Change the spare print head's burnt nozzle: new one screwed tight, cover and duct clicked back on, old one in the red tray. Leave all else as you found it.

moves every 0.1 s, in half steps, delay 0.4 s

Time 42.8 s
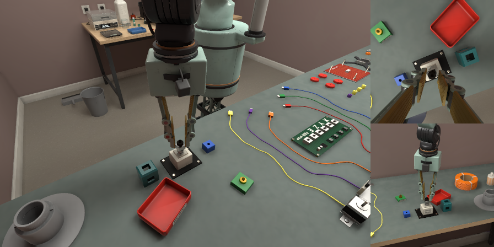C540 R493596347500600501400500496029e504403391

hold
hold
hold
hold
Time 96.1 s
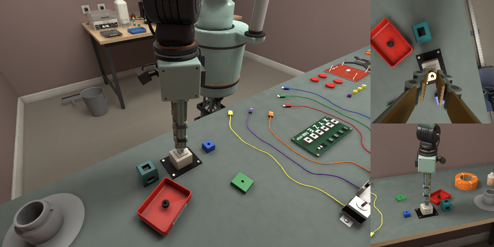C540 R493596347500600500484500599019e504403391

R500500500500534500500
R500500500500568500500
R500500500500580500500
R500500500500578500500
R500500500500578500500
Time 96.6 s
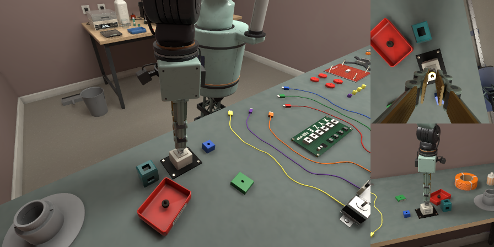C540 R493596347500600500488500599018e504403391

R500500500500580500500
R500500500500580500500
R500500500500578500500
R500500500500578500500
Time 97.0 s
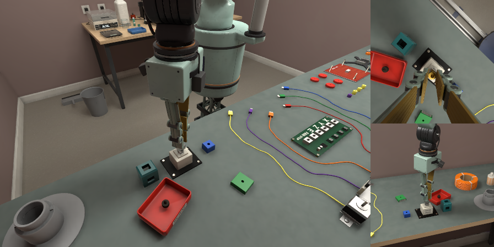C540 R493596347500600500546500589018e504403391

R500500500500580500500
R500500500500580500500
R500500500500578500500
R500500500500578500500
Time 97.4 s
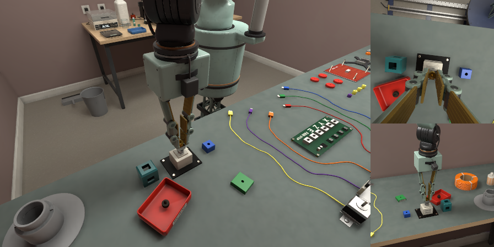C540 R493596347500600500588500547018e504403391

R500500500500580500500
R500500500500580500500
R500500500500580500500
R500500500500580500500
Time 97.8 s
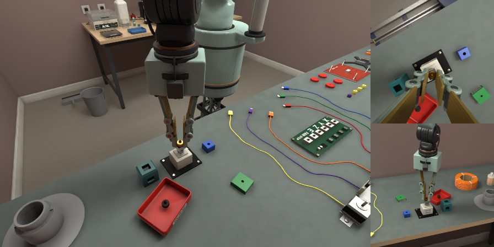C540 R493596347500600500599500488018e504403391

R500500500500578500500
R500500500500578500500
R500500500500578500500
R500500500500580500500
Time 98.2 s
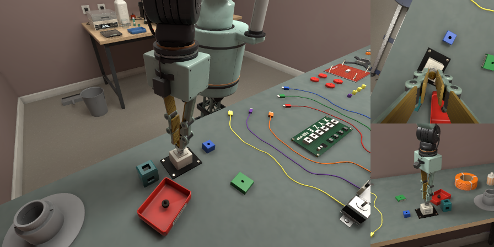C540 R493596347500600500574500433018e504403391

R500500500500580500500
R500500500500578500500
R500500500500578500500
R500500500500580500500
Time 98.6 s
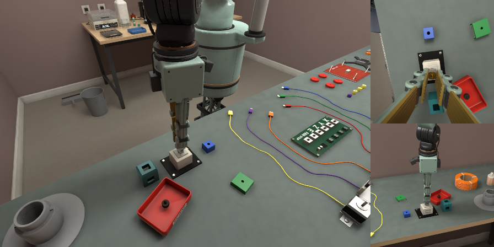C540 R493596347500600500523500403018e504403391

R500500500500580500500
R500500500500578500500
R500500500500578500500
R500500500500580500500
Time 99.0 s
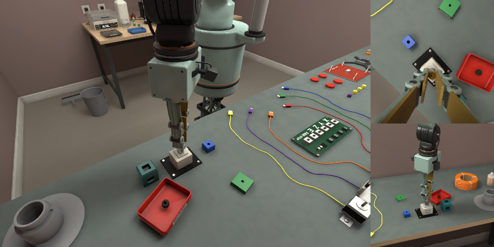C540 R493596347500600500463500407018e504403391

R500500500500580500500
R500500500500578500500
R500500500500578500500
R500500500500558500500
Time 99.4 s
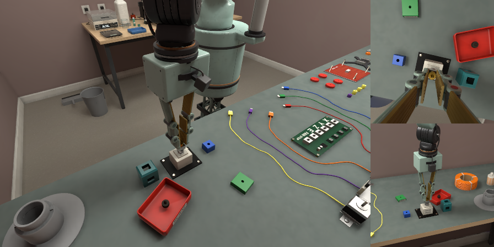C540 R493596347500600500421500439018e504403391

R500500500500526500500
hold
hold
R500500500500500500511
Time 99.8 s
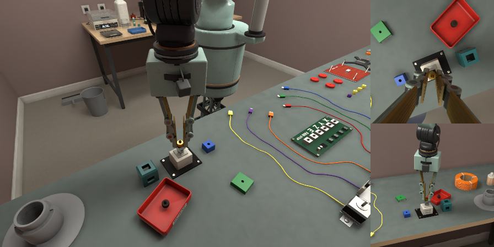C540 R493596347500600500400500500018e504403391

hold
hold
hold
R500500500500492500500
R500500500500462500500
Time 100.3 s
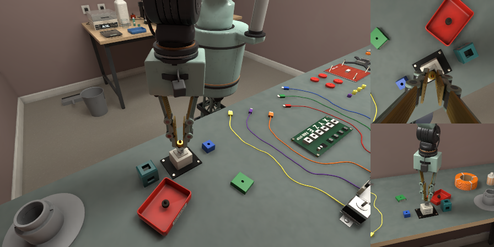C540 R493596347500600500400500506018e504403391

R500500500500434500500
R500500500500422500500
R500500500500422500500
R500498500500422500500
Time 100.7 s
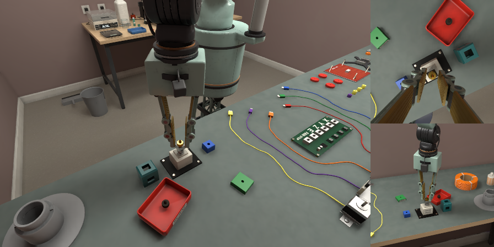C540 R493596347500600500400500504029e504403391

R500498500500422500500
R500500500500420500500
R500502500500420500500
R500500500500422500500
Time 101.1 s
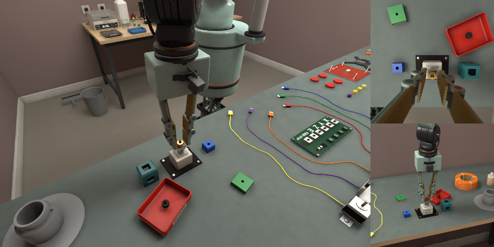C540 R493596347500600500413500451029e504403391

R500500500500422500500
R498500499500422500500
R498500499500422500500
R500500500500422500500
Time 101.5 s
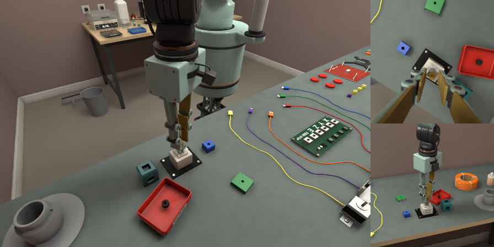C540 R493596347500600500456500410029e504403391

R500500500500422500500
R500500500500420500500
R500500500500420500500
R500500500500422500500
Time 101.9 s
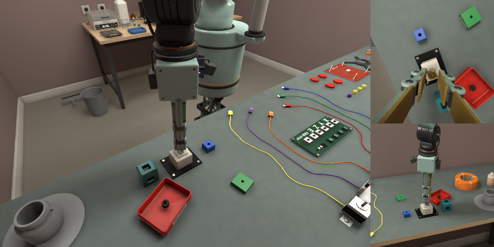C540 R493596347500600500515500401029e504403391

R500500500500422500500
R500500500500422500500
R500500500500422500500
R500500500500422500500
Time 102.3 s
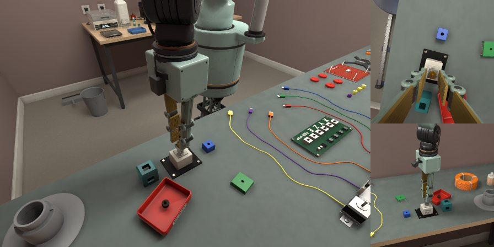C540 R493596347500600500569500427029e504403391

R500500500500422500500
R500500500499420502500
R500500500499420502500
R500500500500422500500
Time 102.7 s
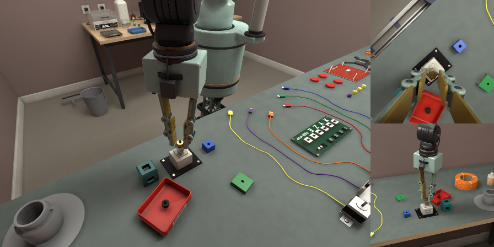C540 R493596347500600500596500472029e504403391

R500500500502422501500
R500500500502422501500
R501500498500422500500
R500500500500422500500
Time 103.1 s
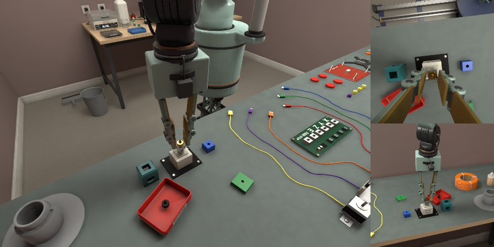C540 R493596347500600499592500539029e504403391

R500500500500422500500
R500500500500422500500
R500500500500422500500
R500500500500422500500
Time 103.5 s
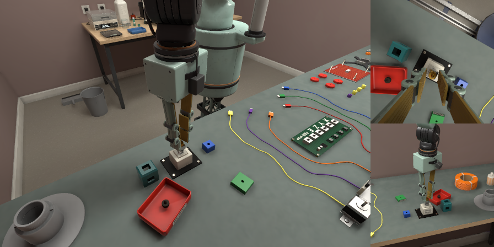C540 R493596347500600500554500584029e504403391

R500500500500428500500
R500502500500444500500
R500502500500462500500
R500500500500482500500
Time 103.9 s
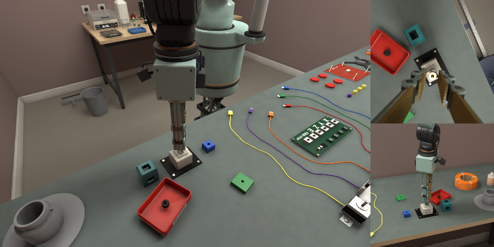C540 R493596347500600500497500600029e504403391

hold
hold
R500500500500502500480
hold
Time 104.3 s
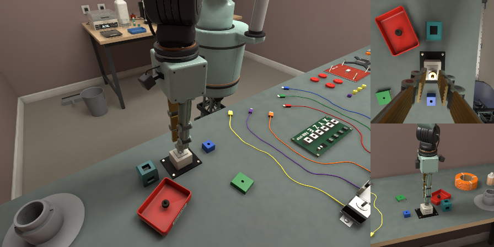C540 R493596347500600500457500590029e504403391

hold
hold
hold
hold
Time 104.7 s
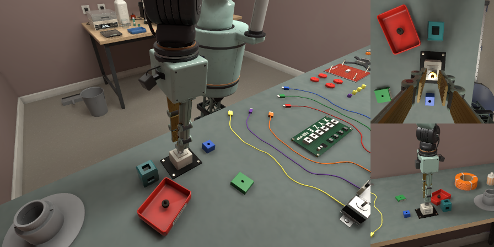C540 R493596347500600500453500588025e504403391

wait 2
R500500500500534500500
R500500500500568500500
R500500500500578500500
R500500500500578500500
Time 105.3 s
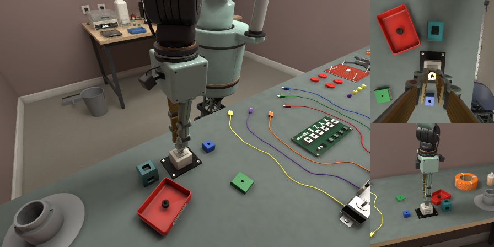C540 R493596347500600500453500588018e504403391

R500500500500580500500
R500500500500578500500
R500500500500578500500
R500500500500580500500
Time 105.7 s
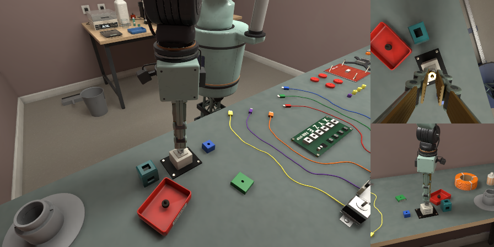C540 R493596347500600500499500600018e504403391

R500500500500580500500
R500500500500578500500
R500500500500578500500
R500500500500580500500
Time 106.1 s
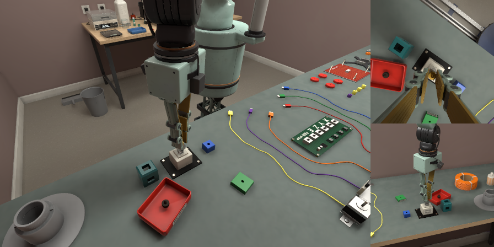C540 R493596347500600500557500582018e504403391

R500500500500580500500
R500500500500580500500
R500500500500578500500
R500500500500578500500
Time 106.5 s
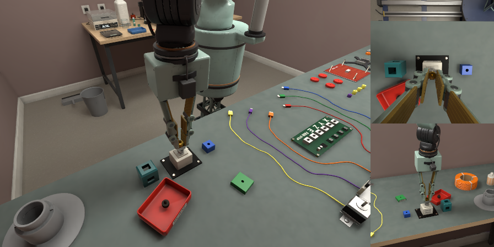C540 R493596347500600500593500536018e504403391

R500500500500578500500
R500498500500580500500
R500498500500580500500
R500498500500578500500
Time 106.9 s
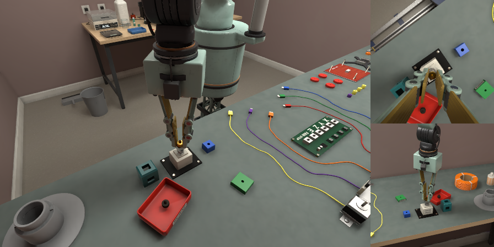C540 R493596347500600500597500476018e504403391

R500498500500578500500
R500498500500580500500
R500498500500580500500
R500498500500578500500
